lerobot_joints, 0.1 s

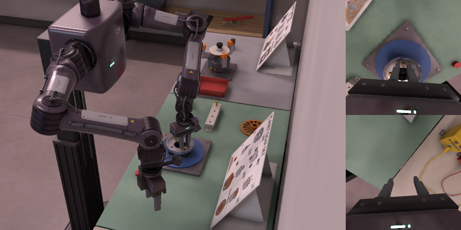R joints 105 74 -121 103 -73 0 -107, 423 -401 194, 0 0 -100, 71 -71 0, 56. L joints 80 16 -114 95 -64 -12 -56, 397 33 80, 0 0 -100, -69 -72 0, 18. Torso joints 908. Base. Camera 829 -1369 1289, -26 77 -58, 95 31 -2
{"right_j1.pos": 105.1, "right_j2.pos": 74.1, "right_j3.pos": -121.3, "right_j4.pos": 103.4, "right_j5.pos": -72.6, "right_j6.pos": 0.0, "right_j7.pos": -106.7, "right_grip.pos": 51, "left_j1.pos": 80.2, "left_j2.pos": 15.9, "left_j3.pos": -114.2, "left_j4.pos": 94.5, "left_j5.pos": -63.8, "left_j6.pos": -11.9, "left_j7.pos": -55.7, "left_grip.pos": 17, "t1.pos": 908.2, "forward.pos": 0.0, "left.pos": 0.0, "turn_left.pos": 0.0}

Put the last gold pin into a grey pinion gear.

{"right_j1.pos": 105.1, "right_j2.pos": 74.1, "right_j3.pos": -121.3, "right_j4.pos": 103.4, "right_j5.pos": -72.7, "right_j6.pos": -0.1, "right_j7.pos": -106.6, "right_grip.pos": 51, "left_j1.pos": 83.1, "left_j2.pos": 17.6, "left_j3.pos": -111.9, "left_j4.pos": 98.3, "left_j5.pos": -67.1, "left_j6.pos": -10.3, "left_j7.pos": -53.2, "left_grip.pos": 26, "t1.pos": 908.2, "forward.pos": -0.1, "left.pos": -0.2, "turn_left.pos": 0.0}
